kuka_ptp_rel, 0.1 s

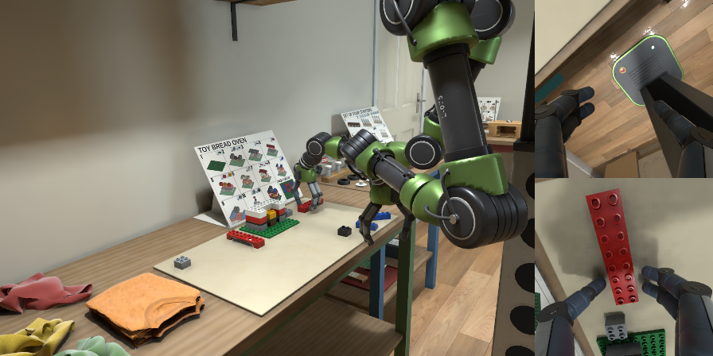R joints -6 14 81 -8 -57 -168, 618 -180 832, -2 0 -100, -100 8 2, 45, tips 0 -32 146, 12 31 146, -12 30 146. L joints -29 -29 134 41 -109 89, 200 78 897, 1 1 -100, -67 -74 -1, 75, tips 0 46 146, 12 -45 147, -12 -45 147. Torso joints 676. Base. Camera -192 996 1317, 62 -74 -26, -77 -63 -4

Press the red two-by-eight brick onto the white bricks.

R: GRIP(43.7)
R: SET_thumb({thumb_x 0.0, thumb_y 2.7, thumb_z 0.7})
R: SET_index({index_x 0.0, index_y -1.5, index_z 0.5})
R: SET_middle({middle_x 0.0, middle_y -2.0, middle_z 0.5})
L: GRIP(75.0)
